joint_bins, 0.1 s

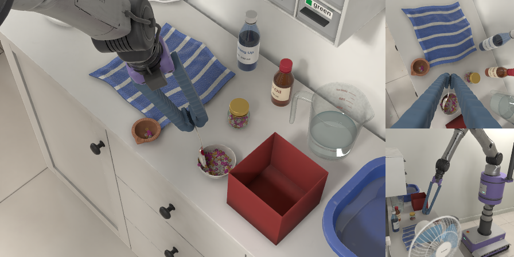R joints -16 49 96 -23 16 -21, 891 194 84, 36 -1 -93, 79 -53 31, 0. Torso joints 237. Camera 293 -381 1191, 42 40 -81, 68 -74 -1

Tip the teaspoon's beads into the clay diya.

128 128 129 123 127 132 0 128
